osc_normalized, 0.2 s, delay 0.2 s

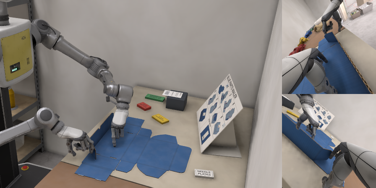R 565 -202 820, 27 5 -96, 95 17 27, 42, tips 12 10 131, 16 90 132, 6 47 80, -11 43 71. L 650 -5 796, 2 0 -100, -16 99 0, 64, tips 10 4 133, 13 -105 135, 7 -47 78, -11 -44 70. Base. Camera 1142 -1299 1696, -25 87 -43, 95 30 5

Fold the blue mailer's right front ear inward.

[-0.031, 0.173, 0.047, -0.090, 0.035, -0.001, 0.16, 0.000, 0.000, 0.000, -0.007, 0.004, 0.000, 0.000, 0.000, 0.000, 0.000, 0.000, 0.000, 0.000, 0.000, 0.000, 0.000, 0.000, 0.000, -0.15, 0.000, 0.000, 0.000, 0.000, 0.000, 0.000, 0.000, 0.000, 0.000, 0.000, 0.000, 0.000, 0.000, 0.000, 0.000]
